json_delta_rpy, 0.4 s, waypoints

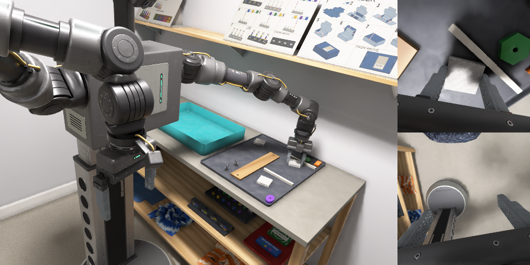R 421 -260 348, 0 0 -100, 13 -99 0, 110. L 418 736 20, 0 0 -100, 91 41 0, 55. Base. Camera 805 -529 733, -56 70 -44, 75 66 9

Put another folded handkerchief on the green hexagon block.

{"right": {"position": {"x": 0.1, "y": -0.1, "z": -0.1}}, "left": {"position": {"x": -19.6, "y": -12.2, "z": 43.2}, "grip": 0.44}, "base": {"forward": -0.1, "left": 0.0, "turn_left": 0.0}}
